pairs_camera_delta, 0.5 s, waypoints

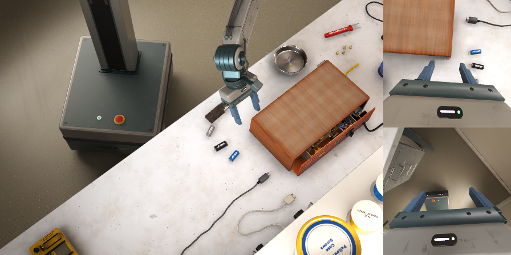R -678 77 1437, 3 45 89, -99 -8 7, 110. L 166 -42 1580, 30 71 64, -78 57 -27, 63. Camera 1474, -3 -45 -89

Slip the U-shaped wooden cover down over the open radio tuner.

R: position x=+1 y=+0 z=+0 rotation rx=-0.1 ry=+0.0 rz=+0.0 | L: position x=+45 y=-33 z=+1 rotation rx=+3.2 ry=-1.9 rz=+3.2 grip=+4
